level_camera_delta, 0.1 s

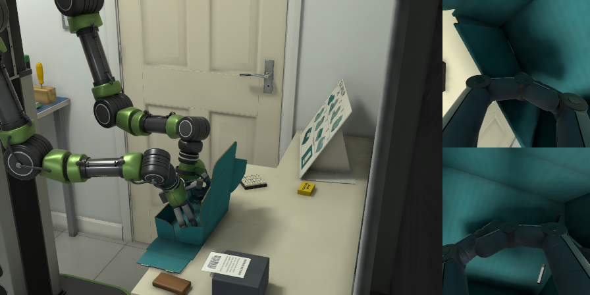R -71 762 1222, 42 90 -12, 0 -13 -99, 11, tips 0 -23 142, 12 -22 98, -12 31 146. L -40 748 1368, 39 90 17, -75 42 -51, 0, tips 0 6 140, 12 22 97, -12 -10 148. Base. Camera 1563, 0 39 92, 100 -1 0

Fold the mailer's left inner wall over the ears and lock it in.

R499514497498500501501t500499502i500500500m500499501 L499498501478501509500t500493497i500500500m500523488 B500500500
